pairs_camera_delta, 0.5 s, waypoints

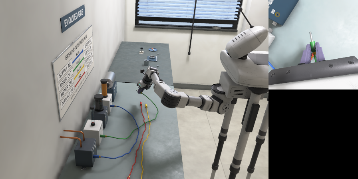R 44 14 1853, -34 61 72, 75 -29 60, 15. Base. Camera 1812, 2 -89 -46

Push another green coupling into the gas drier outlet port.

position x=-101 y=+57 z=-63 rotation rx=+0.9 ry=-31.6 rz=-16.4 grip=-14 | base forward=+0 left=+0 turn_left=+0.0
